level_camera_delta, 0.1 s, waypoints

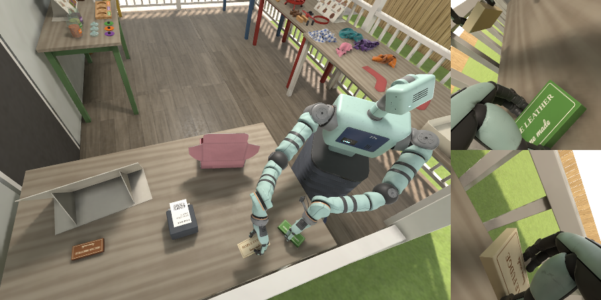R 185 912 240, -28 95 -12, 39 0 -92, 47, tips 14 7 105, 19 70 106, 3 64 104. L 386 1025 320, 2 100 -2, 76 0 64, 51, tips 13 -7 104, 18 -71 105, 3 -71 105. Base. Camera 1839, 6 79 61, 100 -7 0

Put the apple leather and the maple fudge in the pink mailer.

R500500500500500500486t502515499i499486499m500499500 L500468500500499500485t501482498i500512499m500508499 B500500500
